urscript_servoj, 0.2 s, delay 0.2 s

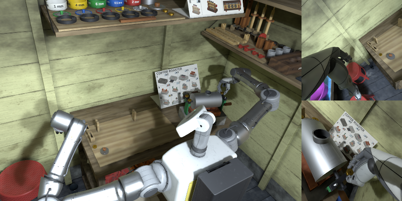R joints 82 101 -86 77 122 -53 -25, 582 -699 230, 0 0 -100, 98 20 0, 18, tips 15 32 135, 26 67 135, 7 66 135, -11 47 60. L joints 10 86 26 129 85 -92 39, 483 468 322, 0 0 -100, -100 0 0, 104, tips 9 10 133, 25 -112 135, 7 -113 135, -11 -113 131. Torso joints 648. Base. Camera -462 582 1202, 69 -43 -58, -49 -87 7
servoj([1.4264, 1.7659, -1.5096, 1.3429, 2.1303, -0.9227, -0.4353]) # right
rq_move(210) # right
set_thumb([0.015, 0.032, 0.135]) # right
set_index([0.026, 0.067, 0.135]) # right
set_middle([0.007, 0.066, 0.135]) # right
set_ring([-0.011, 0.047, 0.060]) # right
servoj([0.1781, 1.4990, 0.4472, 2.2460, 1.4805, -1.6045, 0.6872]) # left
rq_move(0) # left
set_thumb([0.009, 0.010, 0.133]) # left
set_index([0.025, -0.112, 0.135]) # left
set_middle([0.007, -0.113, 0.135]) # left
set_ring([-0.011, -0.113, 0.131]) # left
set_torso([0.648])
set_base([0.000, 0.000, 0.0000])

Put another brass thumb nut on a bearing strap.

servoj([1.4252, 1.8318, -1.5775, 1.6344, 1.5065, -0.8273, 0.5994]) # right
rq_move(247) # right
set_thumb([0.014, 0.046, 0.131]) # right
set_index([0.024, 0.058, 0.133]) # right
set_middle([0.007, 0.063, 0.134]) # right
servoj([0.1802, 1.5007, 0.4433, 2.2451, 1.4804, -1.6028, 0.6878]) # left
